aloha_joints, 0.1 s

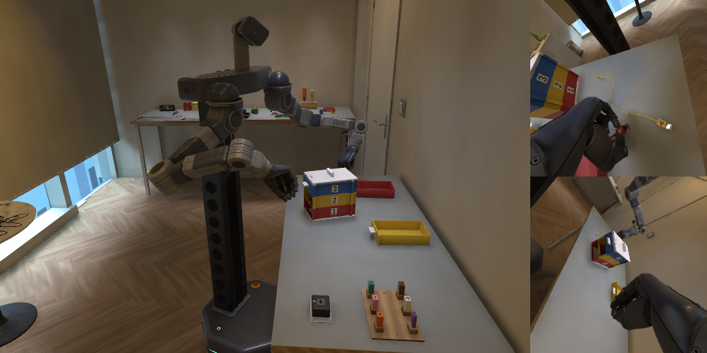R joints 101 61 -77 108 110 -86 -94, 359 -307 1092, 42 13 -90, -4 99 13, 0, tips 15 42 124, 21 51 126, 5 50 125, -12 51 122, -28 53 109. L joints 84 62 -89 72 81 -99 -131, 341 459 910, 11 18 -98, 52 83 21, 4, tips 17 -33 107, 19 -59 108, 7 -45 62, -10 -43 56, -22 -42 51. Torso joints 689. Base. Camera 814 -1244 1570, -46 81 -36, 88 48 -4
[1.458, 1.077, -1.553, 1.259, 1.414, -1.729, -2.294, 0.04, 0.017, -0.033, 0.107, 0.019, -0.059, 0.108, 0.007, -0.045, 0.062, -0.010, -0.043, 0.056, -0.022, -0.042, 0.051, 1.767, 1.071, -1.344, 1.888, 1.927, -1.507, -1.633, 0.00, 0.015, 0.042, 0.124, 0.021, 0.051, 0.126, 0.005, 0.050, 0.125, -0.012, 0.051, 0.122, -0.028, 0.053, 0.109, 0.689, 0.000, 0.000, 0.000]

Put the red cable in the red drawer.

[1.366, 1.111, -1.552, 1.193, 1.397, -1.710, -2.424, 0.00, 0.018, -0.039, 0.103, 0.019, -0.050, 0.104, 0.007, -0.045, 0.062, -0.010, -0.043, 0.055, -0.021, -0.041, 0.051, 1.767, 1.072, -1.342, 1.889, 1.929, -1.508, -1.632, 0.00, 0.016, 0.044, 0.123, 0.021, 0.048, 0.125, 0.005, 0.049, 0.125, -0.012, 0.051, 0.122, -0.028, 0.054, 0.109, 0.689, 0.000, 0.000, 0.000]
